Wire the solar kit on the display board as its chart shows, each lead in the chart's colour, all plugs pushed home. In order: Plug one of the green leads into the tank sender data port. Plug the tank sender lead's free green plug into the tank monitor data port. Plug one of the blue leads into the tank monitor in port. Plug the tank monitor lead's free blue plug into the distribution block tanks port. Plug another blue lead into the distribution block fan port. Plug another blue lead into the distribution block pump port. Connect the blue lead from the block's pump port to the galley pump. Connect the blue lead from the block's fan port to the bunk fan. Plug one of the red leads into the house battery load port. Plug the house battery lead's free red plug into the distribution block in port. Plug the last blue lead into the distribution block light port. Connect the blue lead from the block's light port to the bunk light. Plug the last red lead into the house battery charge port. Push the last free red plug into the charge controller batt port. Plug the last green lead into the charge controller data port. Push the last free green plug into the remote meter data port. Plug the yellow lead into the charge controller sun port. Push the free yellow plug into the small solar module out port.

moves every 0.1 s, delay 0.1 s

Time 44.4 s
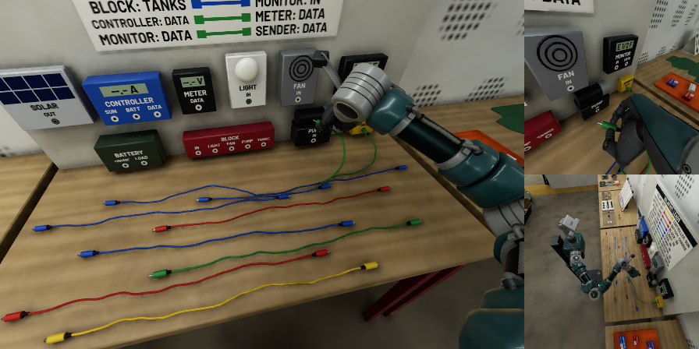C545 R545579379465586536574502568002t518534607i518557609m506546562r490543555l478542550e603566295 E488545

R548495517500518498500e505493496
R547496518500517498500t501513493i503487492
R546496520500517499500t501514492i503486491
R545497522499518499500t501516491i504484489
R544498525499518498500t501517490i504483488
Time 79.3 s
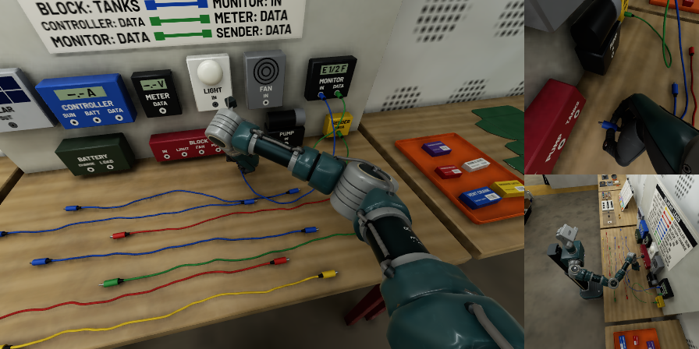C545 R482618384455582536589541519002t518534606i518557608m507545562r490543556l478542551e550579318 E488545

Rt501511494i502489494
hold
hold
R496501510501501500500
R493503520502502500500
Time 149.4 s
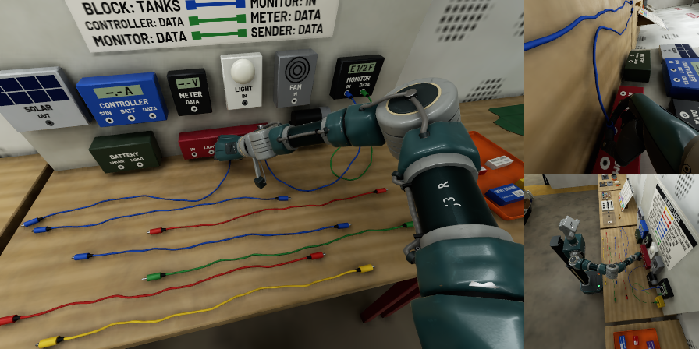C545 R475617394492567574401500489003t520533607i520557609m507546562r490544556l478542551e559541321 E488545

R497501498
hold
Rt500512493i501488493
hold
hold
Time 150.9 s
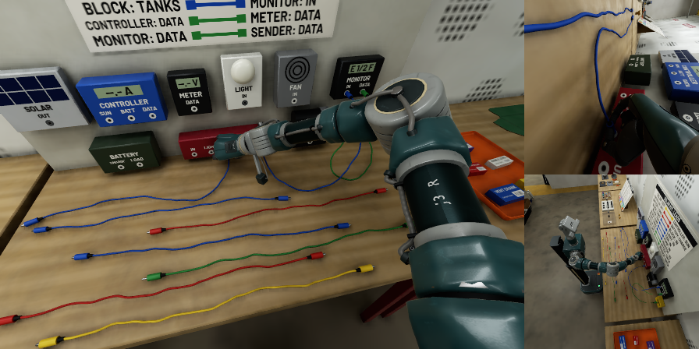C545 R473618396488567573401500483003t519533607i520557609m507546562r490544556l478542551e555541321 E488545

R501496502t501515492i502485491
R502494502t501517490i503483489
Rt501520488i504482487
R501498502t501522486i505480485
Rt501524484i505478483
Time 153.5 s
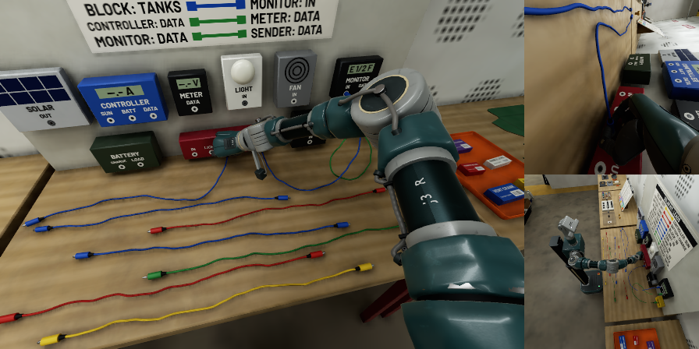C545 R472617400487568572402500482002t525534606i519557607m507546562r490544556l478542551e550540323 E488545

R504498503
R504498501
R505498502
R506499502
R506499504
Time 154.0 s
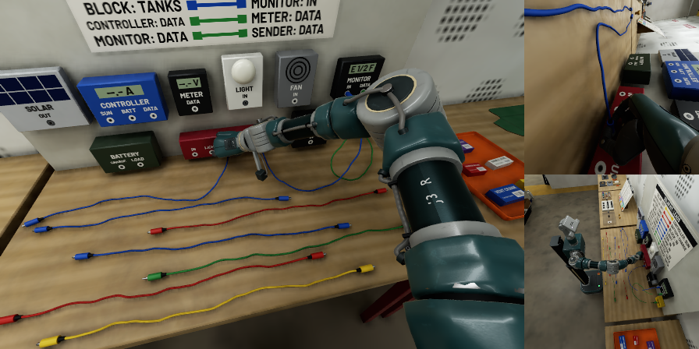C545 R473617398487568572402500483002t524534606i518557608m507546562r490544556l478542551e553539322 E488545

R505499506
R504499508
R503499510
R504498511t498523484
R505497512
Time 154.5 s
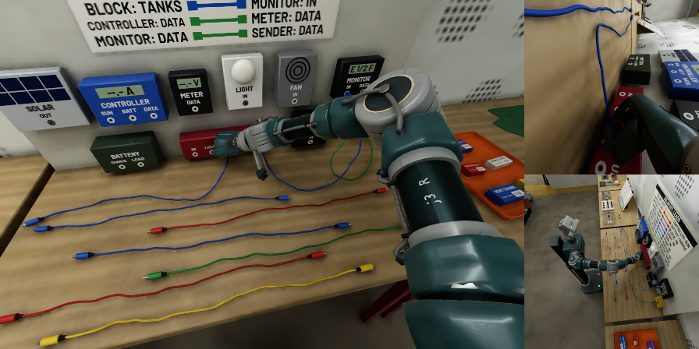C545 R473617399487568572402500482002t524534606i518557608m507546562r490544556l478542551e552539322 E488545

R504499512
R504500512
R504500512
R504499513
hold
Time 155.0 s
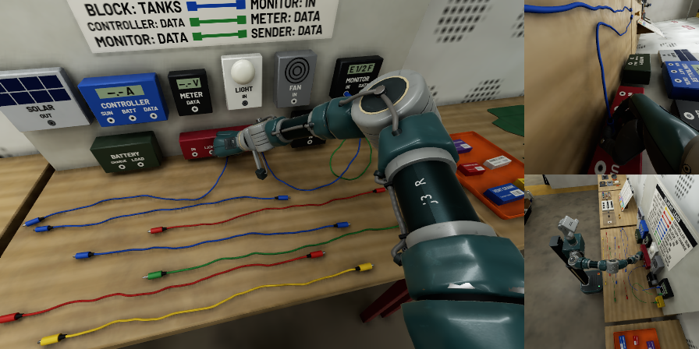C545 R472617400486568572402500482002t525535606i518557608m507546562r490544556l478542551e551540323 E488545

hold
R505499510t498514493i503486492
R506498507t499501500i500498500
R506498504t500499500i500501500
R505499501t500498500i500501500
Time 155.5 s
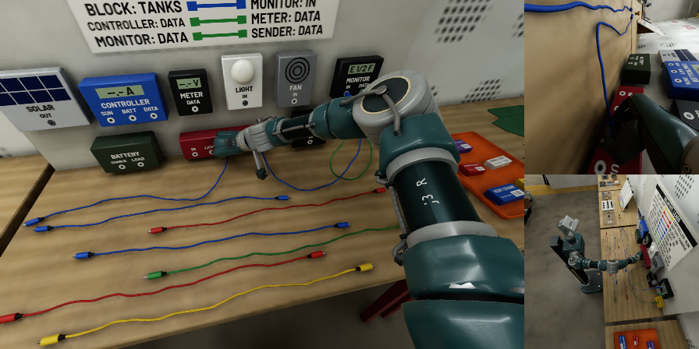C545 R473617400487567573402500482002t525535605i518558608m507546562r490544556l478542551e552540323 E488545

R504499499t500498500i500501499
Rt500497500i500501500
Rt498492501i499508499m500499504r500499502l500499502
Rt495494501i499509499m500498507r500498505l501498506
Rt494497500m500499508r500496505l500498505
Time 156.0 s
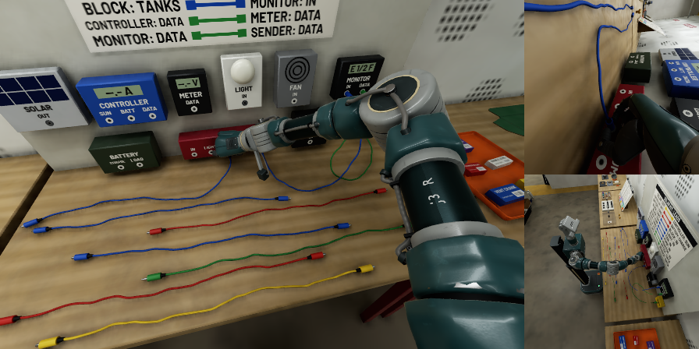C545 R474617399488567573401501483010t525529606i518563608m507545563r490543556l478542551e553539321 E488545

Rt495500500i500501500m499499507r500499504l501497507
R499500499m499500505r500501504l500498506
R499501495m500500503r500501503l500500506
R499503492t499500500r500500502l500501505
R499503493r500499501l500501502
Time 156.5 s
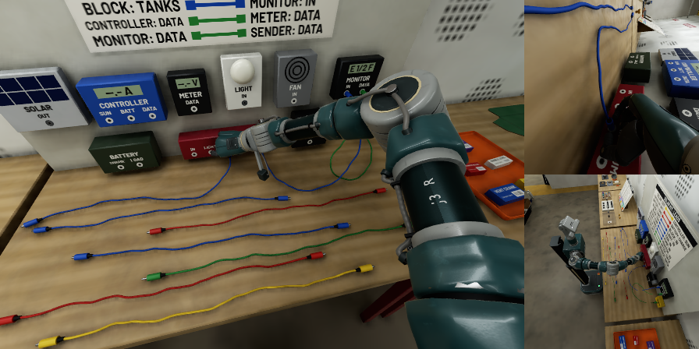C545 R474617398488567573401500483015t518526606i517568607m506544573r490542564l479538561e554540321 E488545

R499501495r500499501l500500499
Rr500499501
Rl501500498
hold
Rl500501499
Rt500503500i500498500
R499500499t500505500i500495500
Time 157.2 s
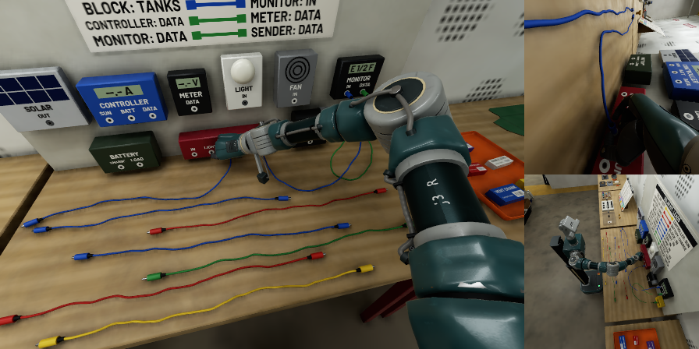C545 R474618396488567573401501483015t517526606i517568607m506544574r490540566l479539560e555540321 E488545

R498500499
Ri500495500
Ri500495500
Rt500502500i501495500
Rt500503500i501495500
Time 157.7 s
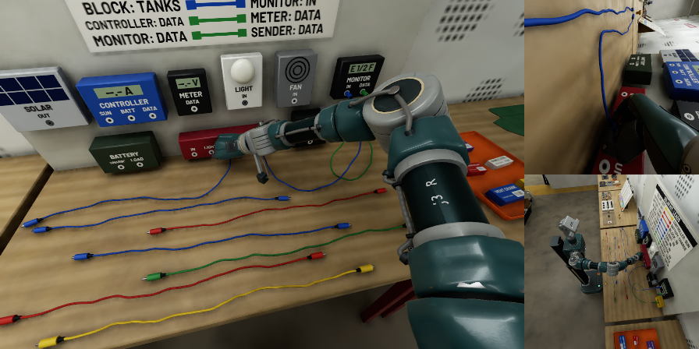C545 R474618397488567573401501483006t517531606i518561608m506544574r490540566l479539560e555540321 E488545

Rt500503500i500495500
Rt501503498i501496498l500500499
Rt502513493i503488492m500500498r500500498l500500497
R499499500t503521487i505481485m500500497r500500497l501500497
R498499500t503522486i502479484m500500497r500500497
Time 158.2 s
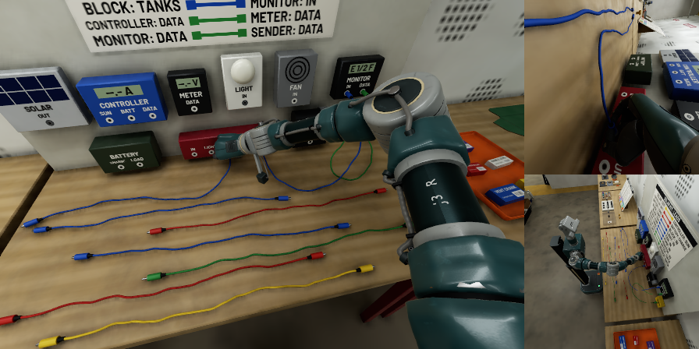C545 R474618397488567573401501483002t518534606i521558608m507544573r490540565l478539559e555540321 E488545

Rt503523486i501478484m500500497r500500497l501501497
R498498501t503520489i503481488m500500497r500500497
Rt502515493i502486492m500500497r500500497l500500498
Rt501517490i503486491m500500497r500500497l500500498
Rt500518487i503486490m500500497l500500498
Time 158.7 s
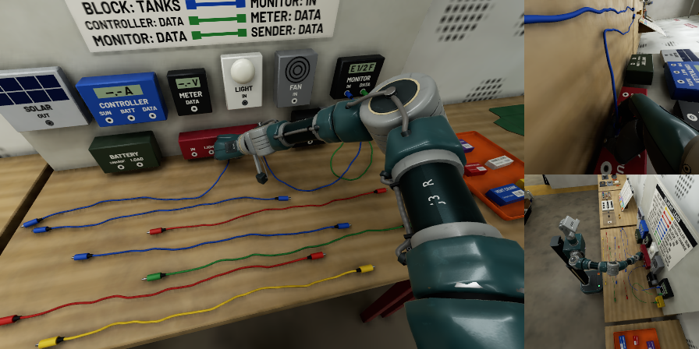C545 R473619397488568573401501483000t520538605i520551605m506544567r490540561l479540555e554541321 E488545

Rt500518486i503485488m500501497r500501498l500501498
Rt500522485i504482486m500500498r500501498l500501498
hold
Rt501521485
Rt499514491i502489492m500500502r500500501l500500501
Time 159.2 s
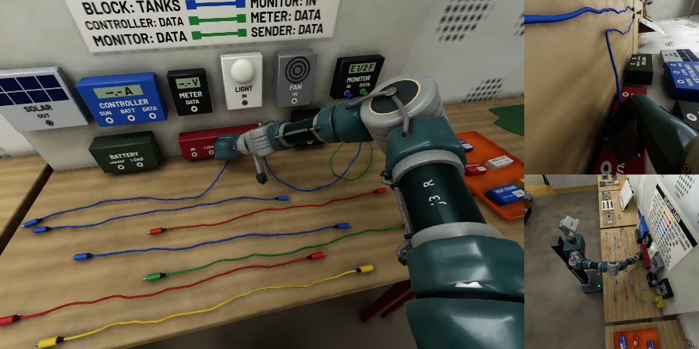C545 R473619397488568573401501483000t521541605i520550606m506545562r491541557l478541551e554541321 E488545

R499496500t497498498i499504499m500499507r500499504l500499503
Rt497489500i498516501m500500507r500499507l501498507
Rt496486502i497517502m500499510
R500497500t497487502i498515501m500500509r499500504
Rt498493501i499505501m500499504l500500502
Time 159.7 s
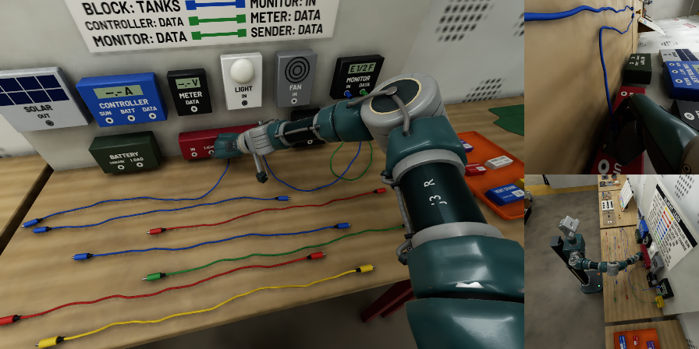C545 R473618397488567573401500483011t518529606i517566608m506544572r491540564l479539558e554541321 E488545

Rt500499500i500500501m500500501r500500502
Ri500498500
R499500498
Rr500501500
hold
R500499498
hold
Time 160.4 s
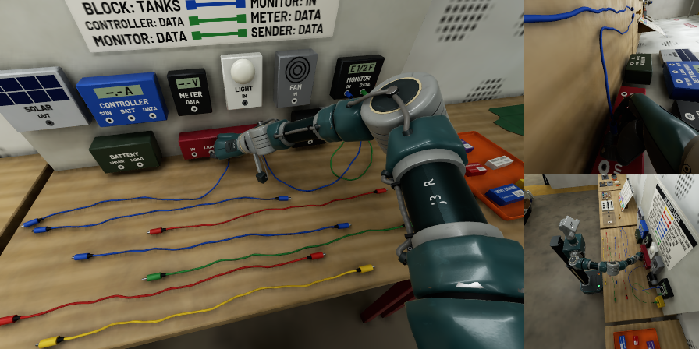C545 R473618397488567573401501483015t517526607i517568608m506543574r490540566l479539560e554540321 E488545

hold
hold
R499498497
R499498495
R499498496
hold
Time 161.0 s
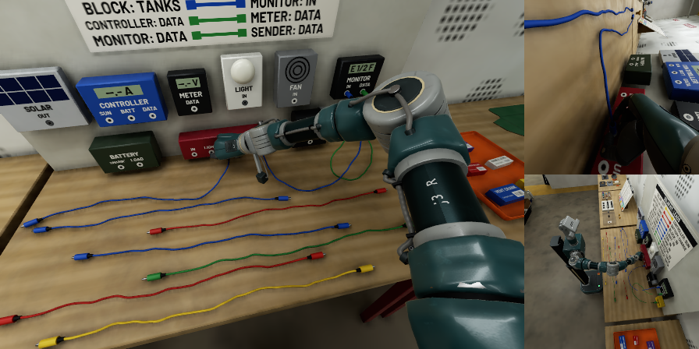C545 R473618396488567573401500483015t517526607i517568608m506543574r490540566l479539560e555540321 E488545

hold
hold
Rt500504500i500495500
R499498498
Rt500504500i500495500
R499499499i500495500
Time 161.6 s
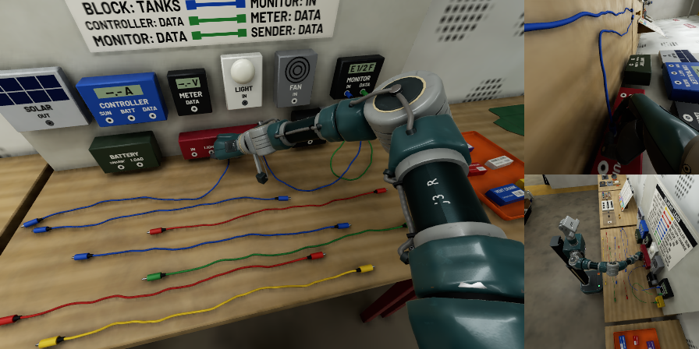C545 R473618396488567573401501483011t517528607i517565608m506543574r490540566l479539560e555540321 E488545

Rt500502500i500495500
Rt500502500i500495500
Rt500503500i501495500
Rt500500499i500499499
Rt501508495i502492494m500500498r500500499l500500499
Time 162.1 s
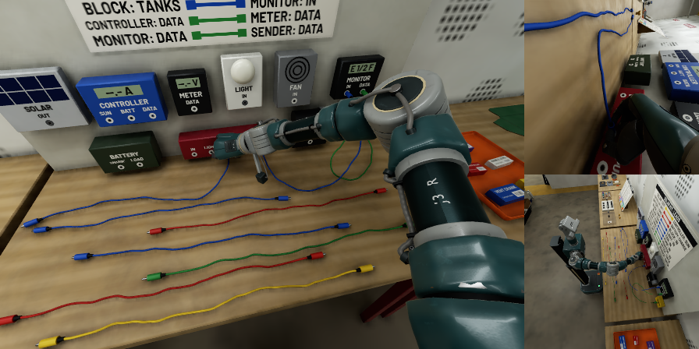C545 R473617396488567573401501483004t517532607i518558609m506543574r490540566l479539560e555540321 E488545

Rt502518489i503484488m500500497r500500497l500500497
Rt503523485i505479484m500500497l501500497
Rt503522486m500500497r500500497
Rt503524485i504477483m500500497r500500497l501501498
Rm500500497l500500498
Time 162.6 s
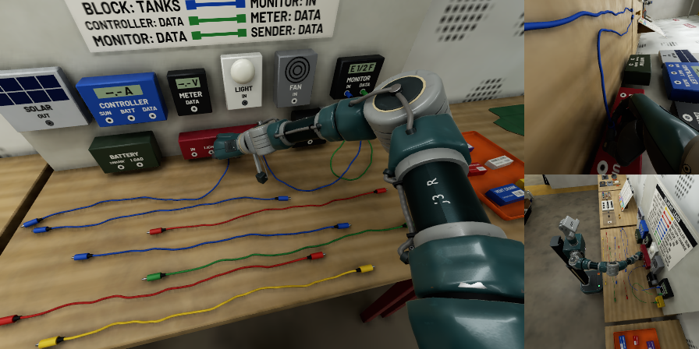C545 R473617396488567573401500483002t518534606i519558608m507544571r490540563l479539557e555540321 E488545

Rm500500497r500500497l500500498
Rm500500497l500500498
Ri505477482m500500497r500501497l500501498
hold
R500500499m500501497l500501498
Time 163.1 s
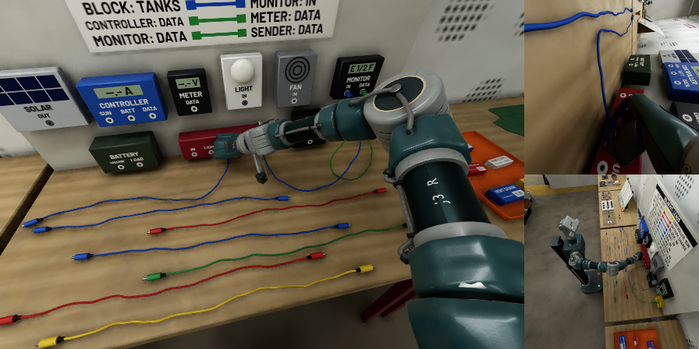C545 R473617396488567573401500483002t518534607i519558608m507544565r490541558l479540553e555540321 E488545

R500501500r499501498
R500501501
R500500502
hold
hold
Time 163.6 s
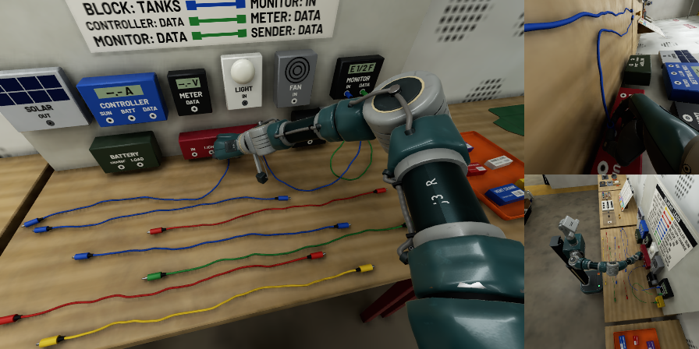C545 R473618396488567573401500483003t518534607i519558608m507545563r490542556l478541551e554540322 E488545

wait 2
R500500502
R501499502
R501499503
R501499505
R500499508
R500499509
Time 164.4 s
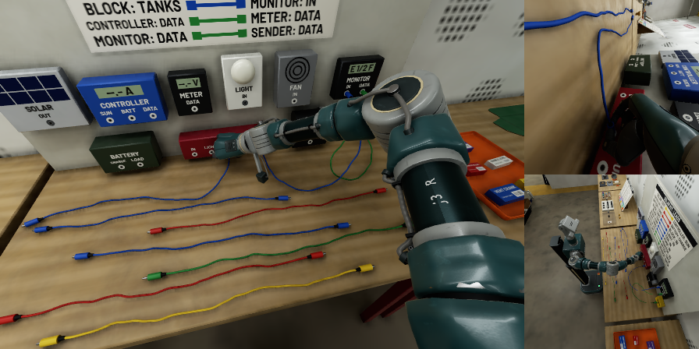C545 R473617397488568573401500483003t518534607i519558608m507545563r490542556l478541551e554540322 E488545

R500499510
R501499508
R501499507
R500500507
R500500508
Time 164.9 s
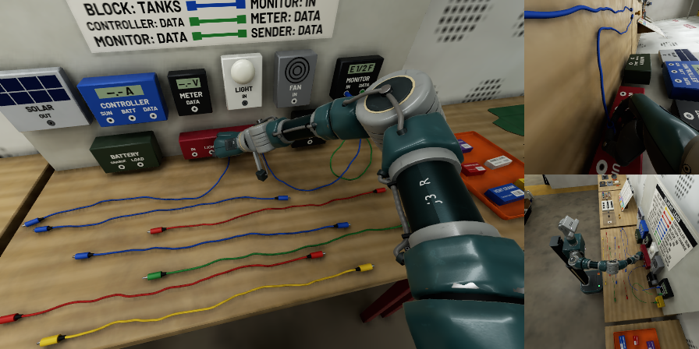C545 R473617399487568572402500483003t519533607i519558607m507545563r490542556l478541551e552540322 E488545

R500500509
R500499509
hold
hold
R501499506t500513493i502487494r500501500
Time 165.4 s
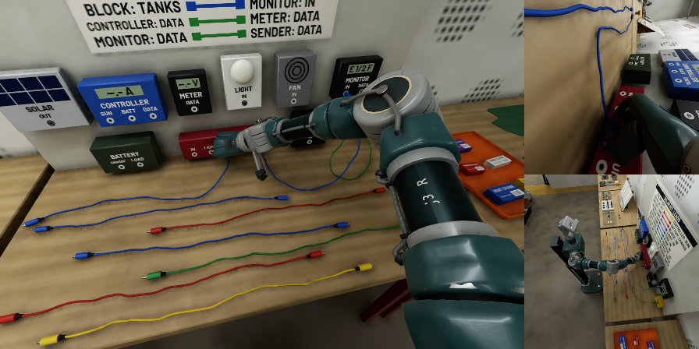C545 R472618399487568572402500482003t520533607i519557607m507545563r490542556l478541551e551540323 E488545

R502499504t499500500i500499500r500500499
R502500501t499499500i499501500r500499500
R502500499t499498500i499502500r500499500
R501499496t500497500
R501498495t501497500i500502500r500501500
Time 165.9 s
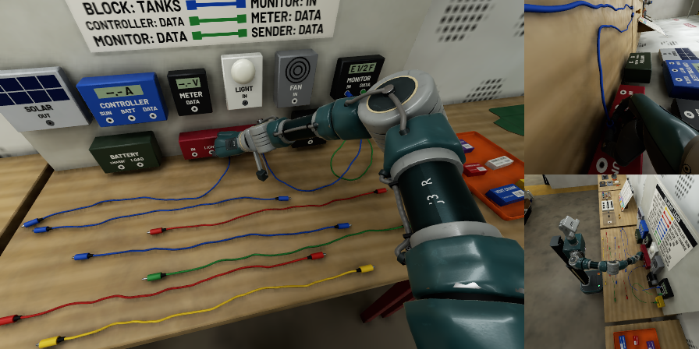C545 R474617398488567573401501483006t519532607i519560607m507545563r490541556l478541551e553540321 E488545

R502491488t499494500i498508500m500499504r500499502l500499502
R503483480t498496500i498509500m500498507r500500504l500499505
R504476472i499506500m500499507r500499504
R505473467i500501500m500500506
R506472464m500501504r500501504l500500502
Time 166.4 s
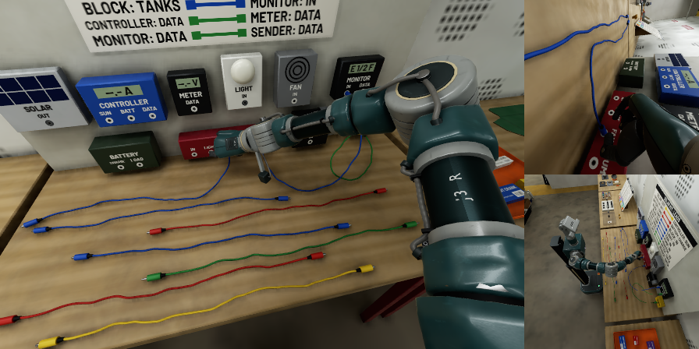C545 R475610389488567573401500483015t518526607i517568608m507543570r490540560l478540556e560534319 E488545

R507473463r500501504
R507474463m500500502l500500502
R507475463r500500502
R507475462l501500501
R508475461r500499501l501500501
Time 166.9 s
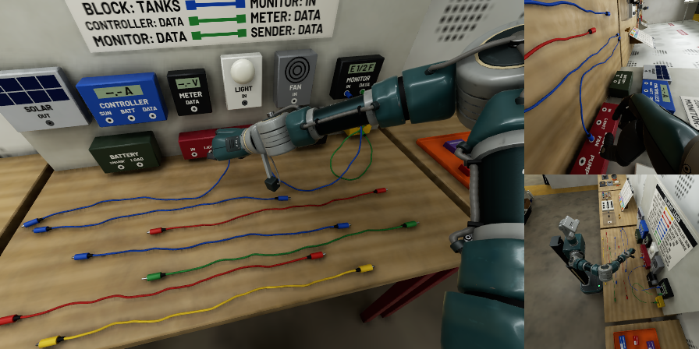C545 R479596370488567573401500483015t517526607i517568608m507543574r490541565l478540558e572523312 E488545

R507479465r500499501
R505484473l500499501
R502491485
hold
hold
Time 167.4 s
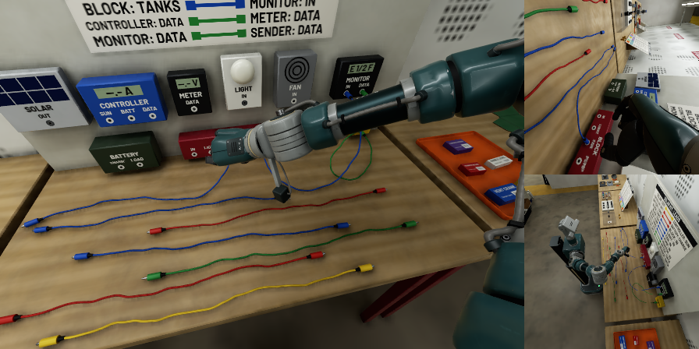C545 R482587357488567573401500483015t517526607i517568608m507543574r490540566l478539560e580515304 E488545

hold
hold
R500501500500501500500
R501504503499505500500e496499502
R504508507497510499500e493500504
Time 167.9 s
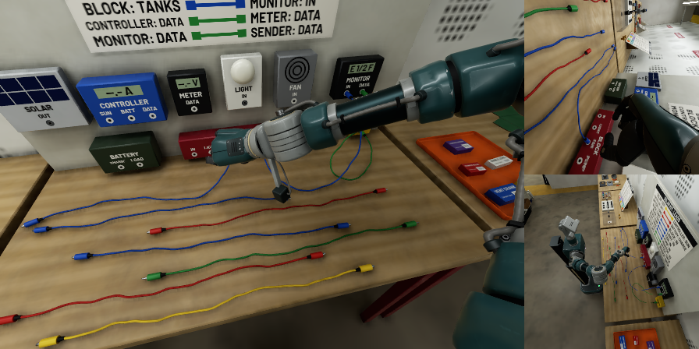C545 R482588357489568573401500485015t517526607i517568608m507543574r490540566l478539560e580515304 E488545

R506512510496514498500e491503506
R509516512495519498500e489506509
R513519513494524498500
R516521513494528498500
R519523511495531498500
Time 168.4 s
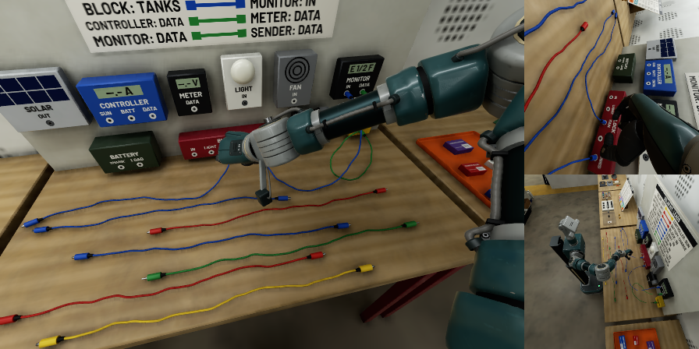C545 R489597364515574565402503519015t517526607i517568608m507543574r490540566l478539560e574516308 E488545

R521523508496534497500
R523523505497535497500
R524521500499536496500
R524519495501536496500
R523516490503534495500
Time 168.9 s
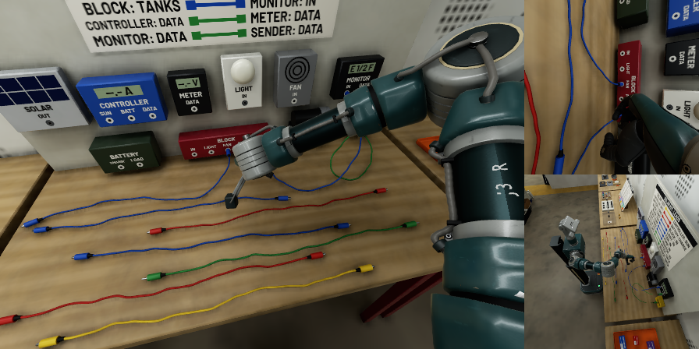C545 R503609366552576539432509573015t517526607i517568608m507543574r490540566l478539560e564523315 E488545

R521513487504531494500e478520511
R518509485505528493500e481519509
R516506484506525493500e482519508
R513503485506522494500
R509501486506517494500
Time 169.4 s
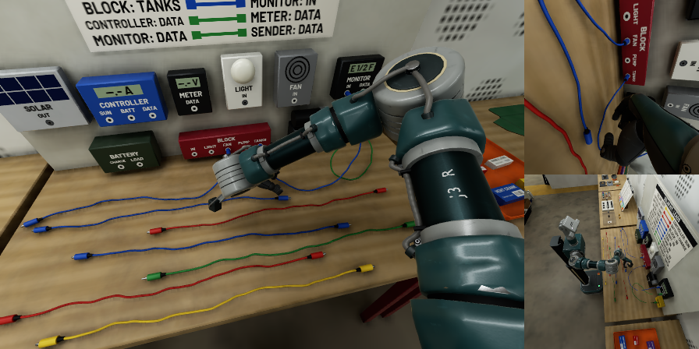C545 R514614358572568511479506598015t517526607i517568608m507543574r490540566l478539560e554532320 E488545

R506500488505513495500
R504500491503509496500
R502500494502505497500
R500499497
hold
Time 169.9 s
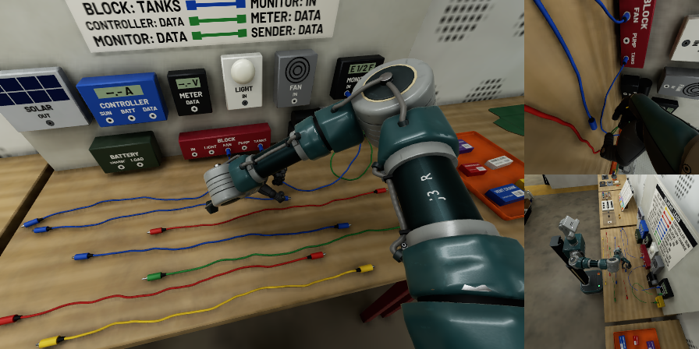C545 R517615353578563502497500600015t517526607i517568608m507543574r490540566l478539560e549536321 E488545

hold
R500500499
R501505499
R503511498500501500500
R503516498
R502519498500501500500
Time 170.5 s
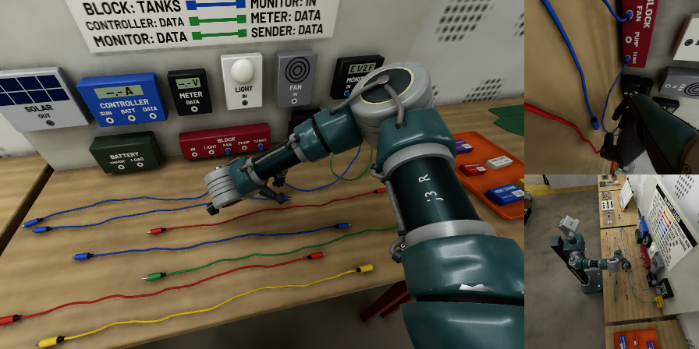C545 R518616353578563502497500600015t517526607i517568608m507543574r490540566l478539560e548538322 E488545

R500518499
R500514499
R499509499
R499506499
hold
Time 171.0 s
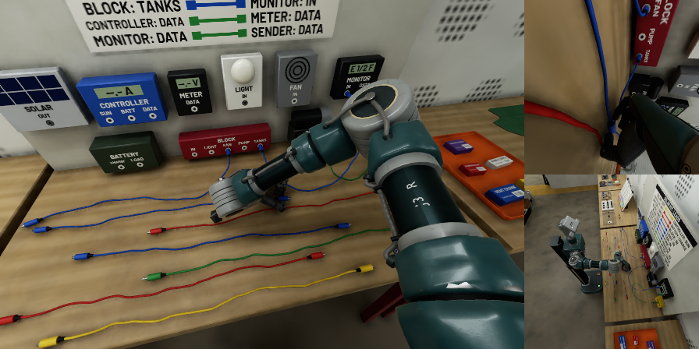C545 R519625353578563501499500600015t517526607i517568608m507543574r490540566l478539560e547544323 E488545

hold
R500501499t501505500i500495500
R500500499
hold
Ri501495500
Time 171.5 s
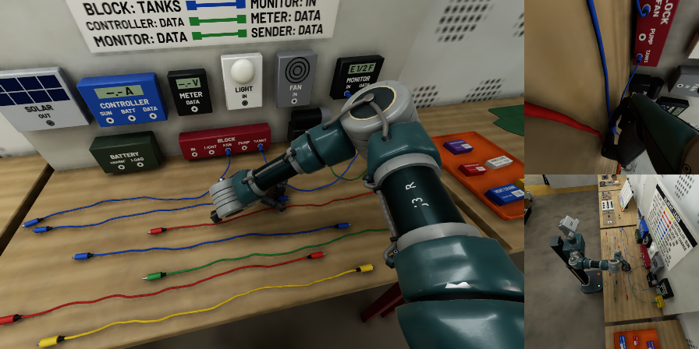C545 R519625354578563501499500600010t517529607i517565608m507543574r490540566l478539560e547544323 E488545

Rt501502500i501495500
Rt501502500i501495500
Rt500503500i500495500
R499499498t500503500i500495500
R499489498t500501500i500499500
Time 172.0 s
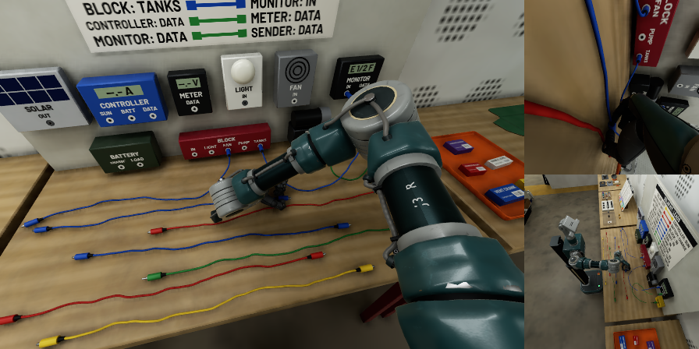C545 R519625353578563501499500600004t517532607i518560608m507543574r490540566l478539560e547544323 E488545

R499476498500499500500t501506496i501494496m500500498r500500499l501500499
R499468498500493500500t502512493i503488492m500500497r500500497l501500497
R498468497499486500500t501507496i501492495m500500497
R497471497499483501500t501508496i501491495m500500497r500500497l501500497
R497473498499482501500m500500497r500500497l501501497e519474490
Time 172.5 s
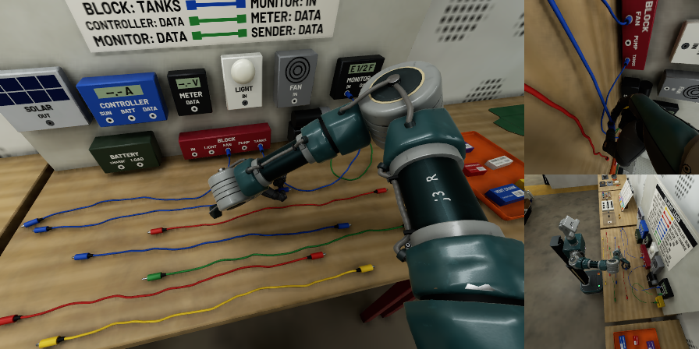C545 R519616353577563506492500600002t517534606i521558608m507543572r490540564l479539558e552535321 E488545

R496475499499482500500m500500497r500500497
R495475499500481500500m500500497r500500497l500500498
R493475499500481501500m500500497r500500497l500500498e527488489
R492476501499482501500e530496490
R489479504499482501500m500500497r500501498l500501498
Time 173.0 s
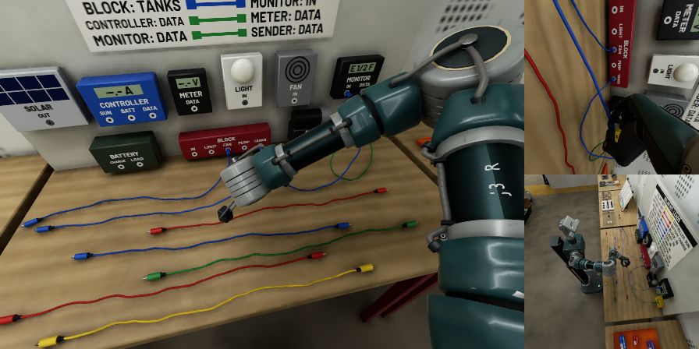C545 R516600354569564534455501589002t518534606i520558608m507543567r490540559l479539553e564524315 E488545

R487481506500481501500t501509496i500490495
R484485508500481500500t501511494i501488493m500501498l500501499
R483491511500481500500t501509496i501490495r499501499l500501499
R483497514499481501500t501511494i502488493m500501499
R484501515499482501500t502513493i503486492r499501499l500501500e510503496
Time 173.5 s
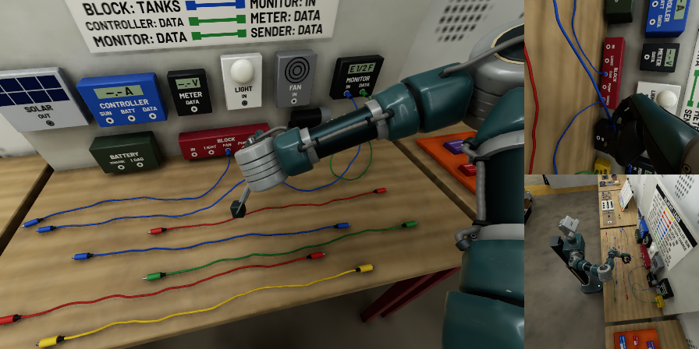C545 R508592359554565554428502569003t518534606i519558608m507544563r490541557l479541551e574522311 E488545

R485505516499482501500t502515491i504484490r500502499e508500496
R485507516499481501500t502517490i504483489e507502497
R486509516499481502500t502519488i504481487e510506498
R488511517500481502500e509510500
R490512517500481501500
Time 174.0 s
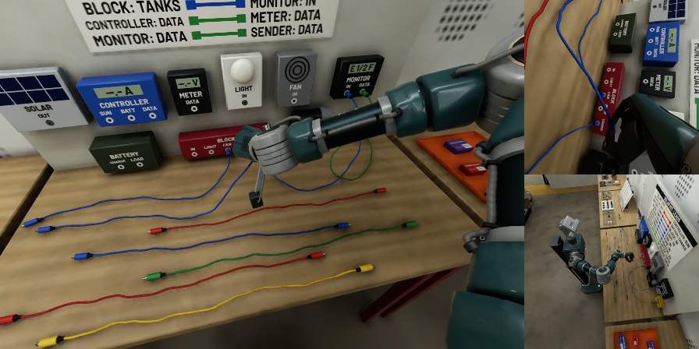C545 R500593368534566567410502544003t518534606i518558608m507545563r490543556l478542551e578523309 E488545

R490513517499481501500
R491513518499481501500
R492512518499481501500
R493513518499482501500
R493513519500482501500
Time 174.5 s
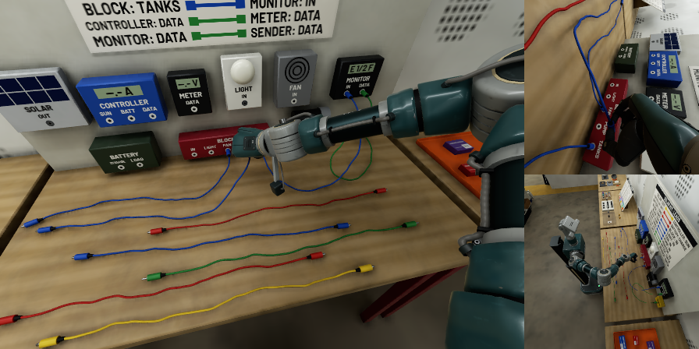C545 R493601379506567574400502507003t518534606i519558608m507545563r490543556l478542551e578527310 E488545

R493515521500483501500
R493515523499485501500
R494513519499491501500t501517490i503483489
R495509513t501516491i503484490
R498505507t501511494i502488493m500501499r500501499l500500499
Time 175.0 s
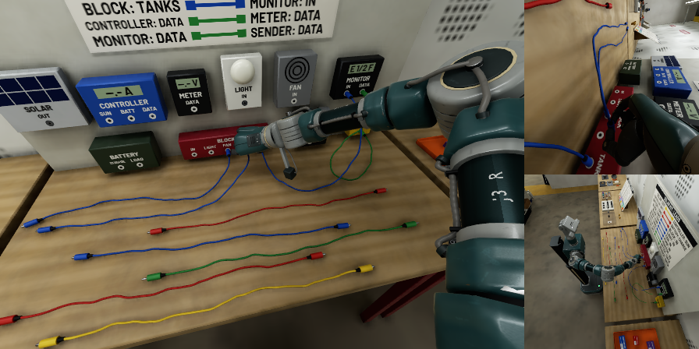C545 R490608390486568572402501480003t518534606i519558608m507545563r490543556l478542551e569530315 E488545

R499501503t500508495i502491494
R499500500
Rt500508496
hold
hold
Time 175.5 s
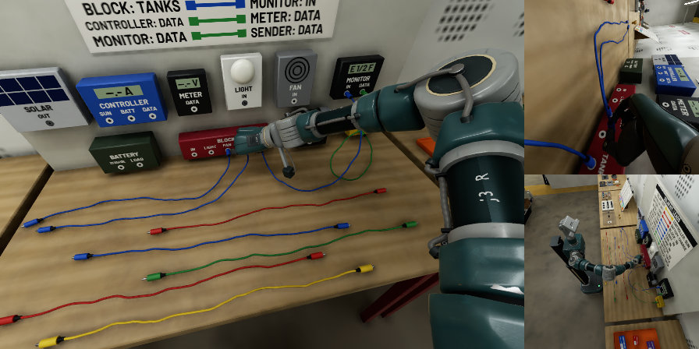C545 R489610393485568572402500480003t518534606i519558608m507546562r490544555l478542550e568532316 E488545

R500510502501499500500
R501519506501498500500
R499518509500498500500t501509495i502490494m500499501r500499501l500500501
R495508509t501508496i502491495
R495503505
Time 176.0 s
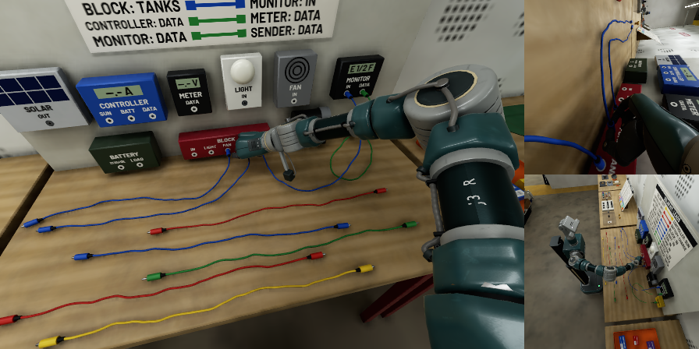C545 R489616395484568572403500478003t518534606i519558608m507545562r490543555l478542550e566537318 E488545

R497501501t500508496
R500500500501500500500
R500499499
hold
hold
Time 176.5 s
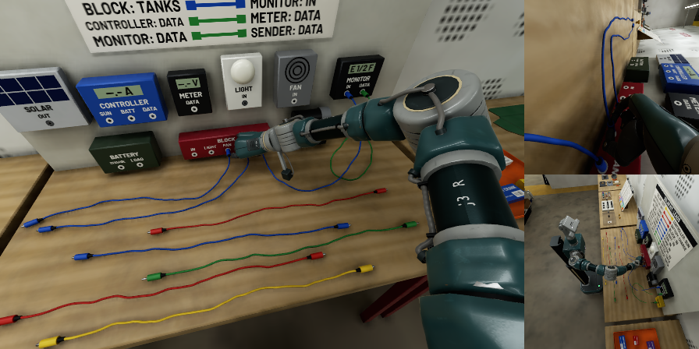C545 R488617397483567572403500477003t518534606i519558608m507545563r490543556l478542551e565539319 E488545

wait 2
R499500500
R498501501
R497501502
R496500503
R497500504
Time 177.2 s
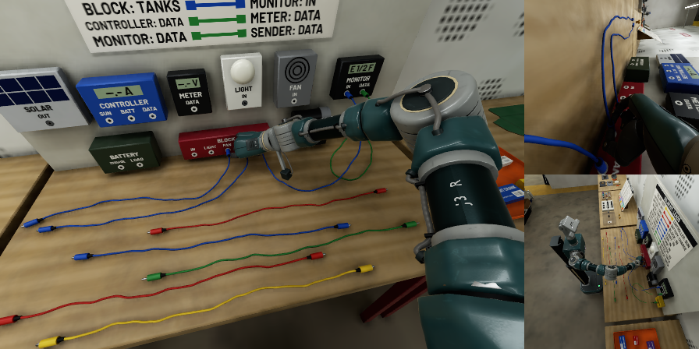C545 R487618398483567572403500477003t518534606i520558608m507545563r490543556l478542551e564539319 E488545

R498500503
R499499502
R499498503t501510495i501489494l501500500
R498499505t501512493i501487492
R498499506t501514492i502485491
